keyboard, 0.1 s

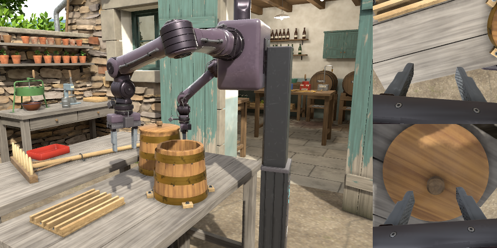R -18 499 1946, 0 100 0, 1 0 100, 64. L -226 296 1093, -2 100 -1, 80 2 60, 64. Base. Camera 594, 0 19 98, 100 1 0

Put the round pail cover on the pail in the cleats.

R> f3 L> a8 r2 s22 q2
